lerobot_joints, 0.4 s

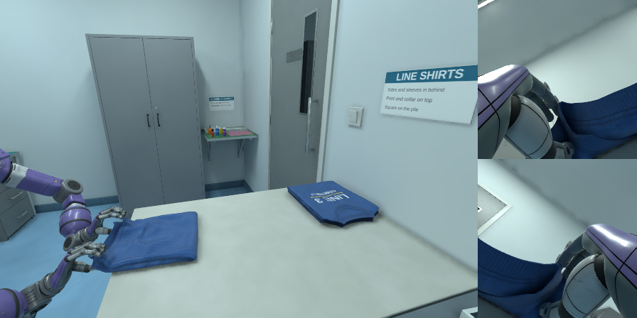R joints 79 36 -93 92 -83 -84 127, 594 -102 842, 100 8 -4, 4 0 100, 40, tips 15 19 124, 21 74 125, 4 74 125, -13 74 122. L joints 79 35 -93 92 -84 -83 125, 592 86 844, 100 -9 -5, -4 1 -100, 37, tips 15 -21 124, 21 -73 125, 4 -74 125, -12 -74 121. Torso joints 312. Base. Camera 935 -748 1334, 14 94 -30, 99 -15 -2
{"right_j1.pos": 79.0, "right_j2.pos": 36.4, "right_j3.pos": -92.6, "right_j4.pos": 92.1, "right_j5.pos": -83.5, "right_j6.pos": -83.6, "right_j7.pos": 127.0, "right_grip.pos": 41, "right_thumb_x.pos": 15.3, "right_thumb_y.pos": 19.4, "right_thumb_z.pos": 124.4, "right_index_x.pos": 21.0, "right_index_y.pos": 74.1, "right_index_z.pos": 125.4, "right_middle_x.pos": 3.8, "right_middle_y.pos": 73.7, "right_middle_z.pos": 125.2, "right_ring_x.pos": -12.5, "right_ring_y.pos": 74.5, "right_ring_z.pos": 121.8, "left_j1.pos": 78.9, "left_j2.pos": 34.7, "left_j3.pos": -92.5, "left_j4.pos": 92.5, "left_j5.pos": -83.6, "left_j6.pos": -83.3, "left_j7.pos": 124.8, "left_grip.pos": 39, "left_thumb_x.pos": 15.1, "left_thumb_y.pos": -21.3, "left_thumb_z.pos": 123.9, "left_index_x.pos": 21.1, "left_index_y.pos": -73.0, "left_index_z.pos": 125.2, "left_middle_x.pos": 4.1, "left_middle_y.pos": -73.6, "left_middle_z.pos": 124.6, "left_ring_x.pos": -12.2, "left_ring_y.pos": -73.7, "left_ring_z.pos": 121.3, "t1.pos": 311.9, "forward.pos": 0.0, "left.pos": 0.0, "turn_left.pos": 0.0}

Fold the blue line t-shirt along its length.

{"right_j1.pos": 79.6, "right_j2.pos": 37.2, "right_j3.pos": -92.0, "right_j4.pos": 93.7, "right_j5.pos": -80.8, "right_j6.pos": -81.1, "right_j7.pos": 125.9, "right_grip.pos": 42, "right_thumb_x.pos": 15.4, "right_thumb_y.pos": 19.1, "right_thumb_z.pos": 124.4, "right_index_x.pos": 21.0, "right_index_y.pos": 73.9, "right_index_z.pos": 125.5, "right_middle_x.pos": 3.8, "right_middle_y.pos": 73.4, "right_middle_z.pos": 124.7, "right_ring_x.pos": -12.5, "right_ring_y.pos": 75.0, "right_ring_z.pos": 121.0, "left_j1.pos": 79.5, "left_j2.pos": 35.2, "left_j3.pos": -91.7, "left_j4.pos": 93.3, "left_j5.pos": -80.9, "left_j6.pos": -80.9, "left_j7.pos": 124.3, "left_grip.pos": 42, "left_thumb_x.pos": 15.0, "left_thumb_y.pos": -19.1, "left_thumb_z.pos": 124.1, "left_index_x.pos": 21.1, "left_index_y.pos": -74.0, "left_index_z.pos": 125.3, "left_middle_x.pos": 4.2, "left_middle_y.pos": -74.3, "left_middle_z.pos": 124.7, "left_ring_x.pos": -12.1, "left_ring_y.pos": -74.4, "left_ring_z.pos": 121.2, "t1.pos": 311.9, "forward.pos": 0.1, "left.pos": 0.0, "turn_left.pos": 0.0}
